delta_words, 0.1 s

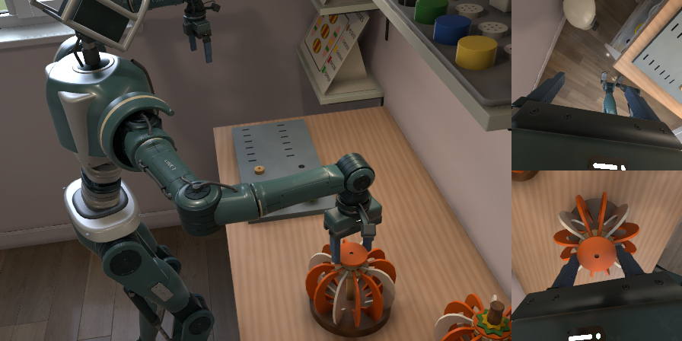R 143 869 879, 0 100 0, -91 0 -42, 67. L -242 796 1779, 0 100 0, 50 0 -87, 110. Base. Camera 1902, -4 59 81, 100 7 0

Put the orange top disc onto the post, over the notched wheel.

R down 8 close 10 L right 0 B500500500
